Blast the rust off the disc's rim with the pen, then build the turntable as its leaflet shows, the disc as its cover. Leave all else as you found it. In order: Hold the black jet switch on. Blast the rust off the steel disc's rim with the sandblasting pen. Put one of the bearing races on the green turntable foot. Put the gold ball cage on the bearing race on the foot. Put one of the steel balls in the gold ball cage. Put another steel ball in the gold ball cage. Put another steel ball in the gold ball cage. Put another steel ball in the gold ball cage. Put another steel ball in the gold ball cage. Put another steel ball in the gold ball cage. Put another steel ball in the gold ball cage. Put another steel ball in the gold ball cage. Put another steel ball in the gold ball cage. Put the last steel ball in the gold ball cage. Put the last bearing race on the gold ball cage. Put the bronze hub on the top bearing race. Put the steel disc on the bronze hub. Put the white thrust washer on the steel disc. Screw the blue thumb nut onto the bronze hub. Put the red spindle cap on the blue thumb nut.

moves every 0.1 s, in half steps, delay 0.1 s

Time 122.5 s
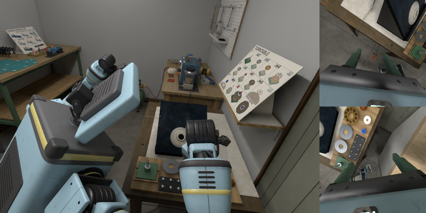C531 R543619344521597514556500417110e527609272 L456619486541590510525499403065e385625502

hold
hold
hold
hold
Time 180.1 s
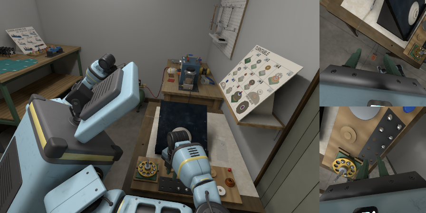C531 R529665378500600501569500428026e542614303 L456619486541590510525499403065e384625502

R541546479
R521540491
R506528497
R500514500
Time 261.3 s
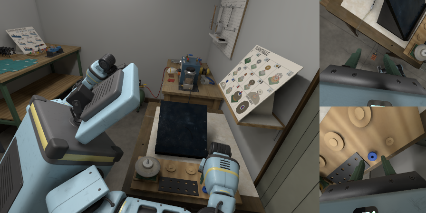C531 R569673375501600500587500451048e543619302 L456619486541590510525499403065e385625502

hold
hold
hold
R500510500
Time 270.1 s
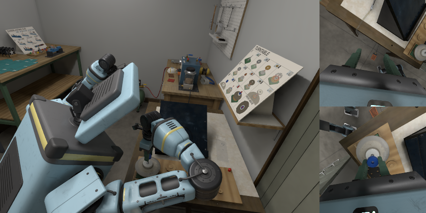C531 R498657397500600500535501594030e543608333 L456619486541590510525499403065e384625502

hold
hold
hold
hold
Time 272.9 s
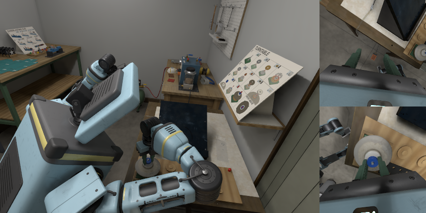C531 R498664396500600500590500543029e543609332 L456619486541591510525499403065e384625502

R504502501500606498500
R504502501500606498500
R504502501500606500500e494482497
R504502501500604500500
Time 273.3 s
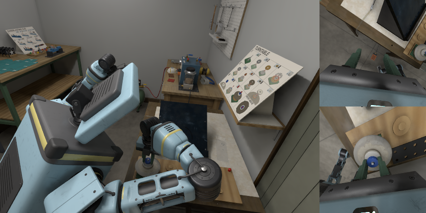C531 R498664396500600500594500467029e542606332 L456619486541590510525499403065e385625502

R504502501500604498500
R506502501500606498500e494480497
R506502501498606498500
R506502501498606498500
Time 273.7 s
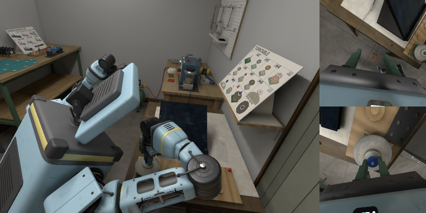C531 R498664396499600500545501411029e541602331 L455619486541590510525499403065e385625502

R506502499498606498500e492476497
R506502499500606498500
R506502499498604498500
R506502499498598498500e490476501
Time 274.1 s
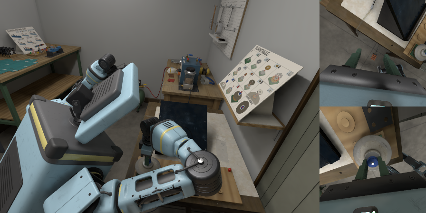C531 R498664396499600501470500405029e540598331 L455619486541590510525499403065e385625502

R506502499498562498500
R506502497498524498500
hold
hold
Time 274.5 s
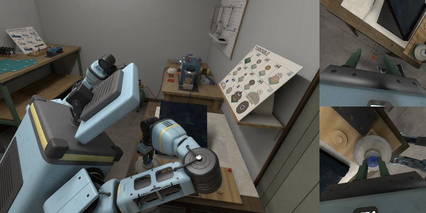C531 R498664396499600500438500422029e539595331 L455619486541590510525499403065e385625502

R504502497498502498510
R504502497498500498509
R504500499500500498500
hold
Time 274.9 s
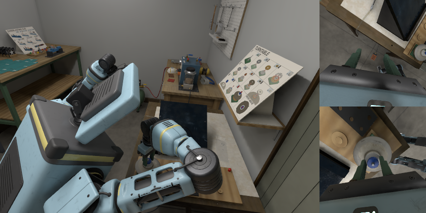C531 R499664396499600500438500422038e539595331 L456619486541591510525499403065e385625502

R500498500500496498500
R500500500500458500500
R500500500500416500500
R500500500500394500500e508520503
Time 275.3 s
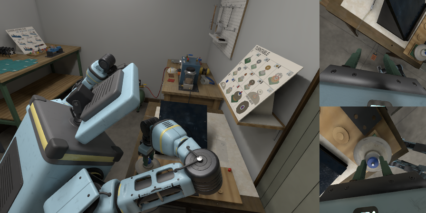C531 R499664396500600500455500411038e539596331 L456619486541590510525499403065e385625502

R500500500500388500500
R500502500500388500500
R500502500500388500500e506520503
R500500500500388500500
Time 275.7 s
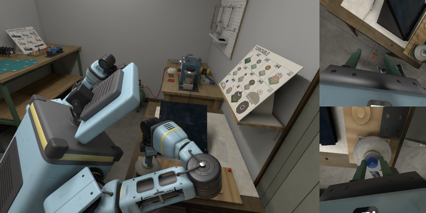C531 R499664396500600500535500406038e541601331 L456619486541590510525499403065e385625502

R500500500500390500500
R500500502500390500500e506516503
R500500500500388500500
R500500500500388500500
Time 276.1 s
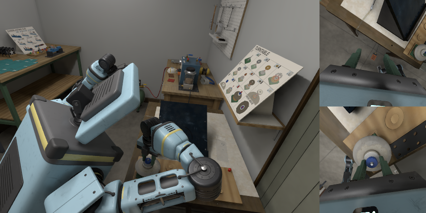C531 R499664396500600500588500452038e542605332 L456619486541590510525499403065e385625502

R500502500500388500500e504516503
R500500500500388500500
R500500500500388500500
R500500500500390500500e504512499
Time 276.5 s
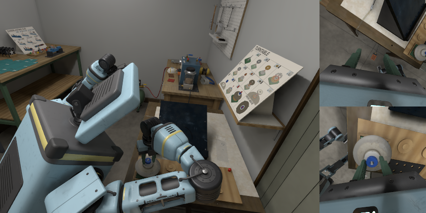C531 R499664396500600500594500533038e543608332 L456619486541590510525499403065e385625502

R500500500500390500500
R500500500500388500500
R500500500500388500500e501514504
R500500500500388500500
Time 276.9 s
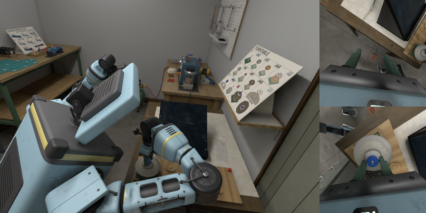C531 R499664396500600500530500595038e544612333 L456619486541590510525499403065e385625502

R500500500500388500500
R500500500500388502500e502514502
R500500500500390500500
R500500500502390500500
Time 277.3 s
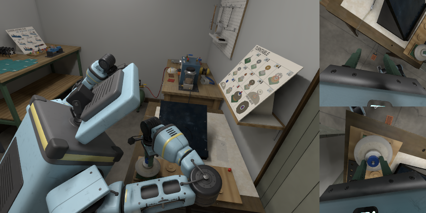C531 R499664396500600500450500587038e544615333 L456619486541590510525499403065e385625502

R500502500502388500500e502514498
R500500500500388500500
R500500500500388500500
R500500500500388500500e502512500
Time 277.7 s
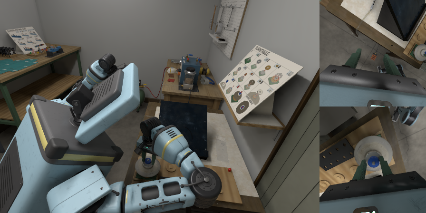C531 R499664396500600500402500522038e544618334 L456619486541590510525499403065e385625502

R500500500500394500500
R500500500500430500500
R500500500
R500500500500496500500
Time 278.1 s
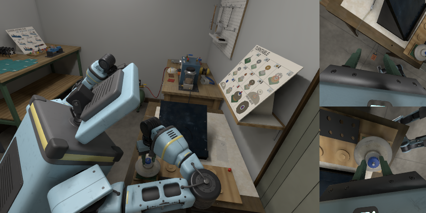C531 R499664396500600500408500461038e544621334 L456619486541591510525499403065e385625502

hold
R500500500500500500484
hold
hold
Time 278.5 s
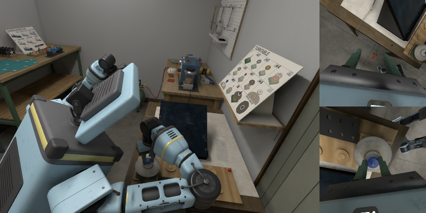C531 R498664396500600500408500460031e544621334 L456619486541590510525499403065e385625502

hold
R504500503500522500500
R504500503500566500500e498488500
R504500503500600498500
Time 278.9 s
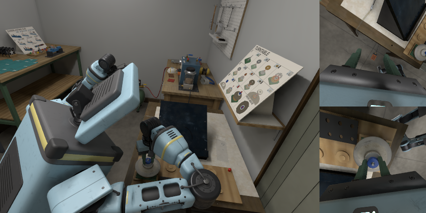C531 R498664396500600500404500471031e544621334 L456619486541590510525499403065e385625502

R504498501500612500500
R504498501500614500500e499484494
R506498501500614498500
R506498501500614498500e499482496
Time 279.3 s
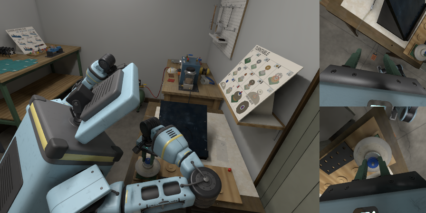C531 R498664396500600500413499549031e544618334 L456619486541590510525499403065e385625502

R506498501498616500500
R506498501498616500500e499480496
R508498501498614498500
R508498499498614498500
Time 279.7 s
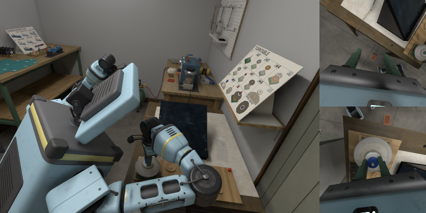C531 R498664396499600500478500598031e544615333 L456619486541590510525499403065e385625502

R508498499498616498500e496482497
R508498499498616498500e497476496
R508498497498614498500e494476497
R506498497496614497500e496480499
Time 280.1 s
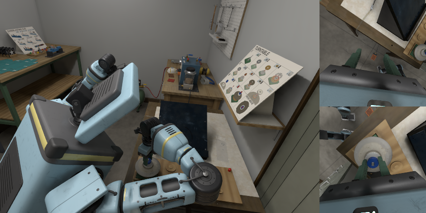C531 R498664396499600501557499582031e543612333 L456619486541590510525499403065e385625502

R506498497496616499500
R507498495498616500500e494480497
R505498495498614500500
R505498495498614500500
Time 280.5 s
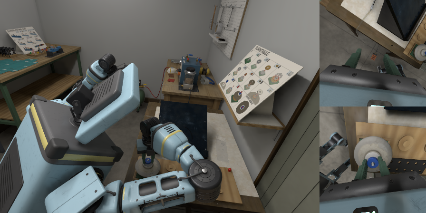C531 R498664397500600501599500512031e543608332 L456619486541590510525499403065e385625502

R505498495498614500500e494478497
R503498494498614502500
R503498496498614502500e495476493
R503496496498614502500
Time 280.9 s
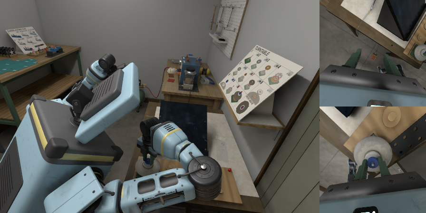C531 R499664396500600501576500435031e542604332 L456619486541590510525499403065e385625502

R503496496498614500500
R501496496498614500500e492476497
R500496498500616500500
R500496498500614500500
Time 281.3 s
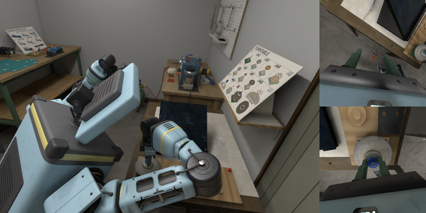C531 R499664396500600500514500401031e540600331 L456619486541591510525499403065e385625502

R500496498500614500500e490474497
R500496500500592500500
R502496500500548500500
hold
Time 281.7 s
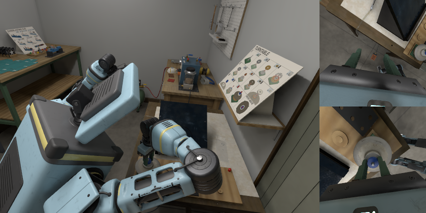C531 R499664396500600500439500420031e539595331 L456619486541590510525499403065e385625502

hold
R502496500500500500510
R502496500500500500507
hold
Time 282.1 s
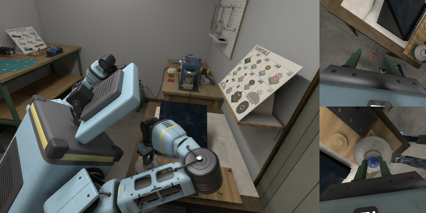C531 R499664396500600500434500424033e539595331 L456619486541590510525499403065e385625502

hold
R500500500500494500500
R500500500500460500500
R500500500500420500500e504512503
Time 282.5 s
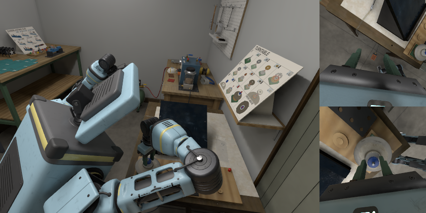C531 R499664396500600500438500421038e539595331 L456619486541590510525499403065e385625502

R500502500500400500500
R500500500500396500500
R500500500500396500500
R500500500500396500500e506516501
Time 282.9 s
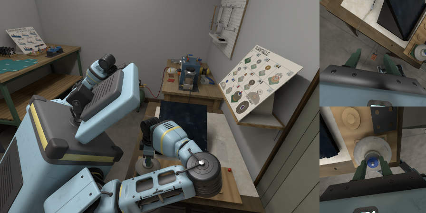C531 R499664396500600500506500400038e540599331 L456619486541590510525499403065e385625502

R500502500500394500500
R500500500500394500500
R500500500500396500500e503516504
R500500500500396500500
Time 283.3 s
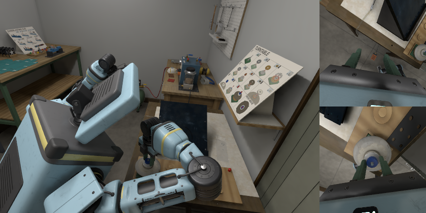C531 R499664396500600500575500434038e542604331 L456619486541590510525499403065e385625502

R498500500500394500500
R500500500500394500500e504516503
R500500500500396500500
R500500500500396500500e501512504
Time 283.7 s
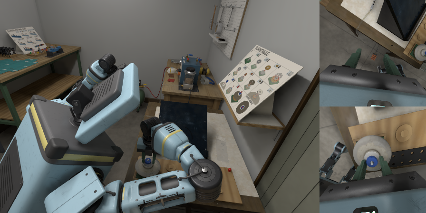C531 R499664396500600500600500506038e543607332 L456619486541591510525499403065e385625502

R500500500500396500500
R500500500500396500500
R500502500500394500500e504516503
R500502500500394500500
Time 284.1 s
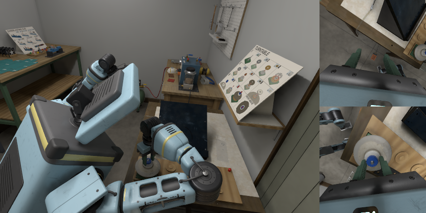C531 R499664396500600500574500567038e543611333 L456619486541590510525499403065e385625502

R500500500502396500500e502510498
R500500500500396500500
R500500500500394500500
R500500500500394500500e502512502
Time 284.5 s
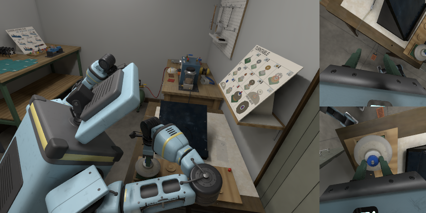C531 R499664396500600500506500600038e544613333 L456619486541590510525499403065e385625502

R500500500500396500500
R500500500500396500500
R500500500500394500500e502512502
R500500500502394500500
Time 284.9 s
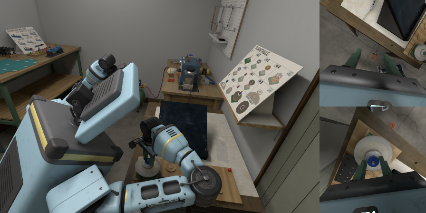C531 R499664396500600500427500568038e544617334 L456619486541590510525499403065e385625502

R500500500500396500500
R500500500500396500500e502512500
R500500500500396502500
R500500500500400500500
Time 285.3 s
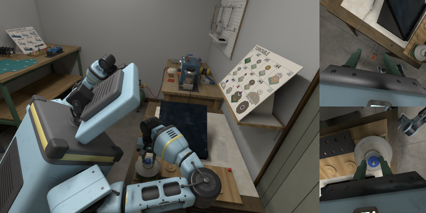C531 R499664396500600500400500507038e544619334 L456619486541590510525499403065e385625502

R500502500500434500500
R500502500500474500500
R500502500
R500500500500500500500
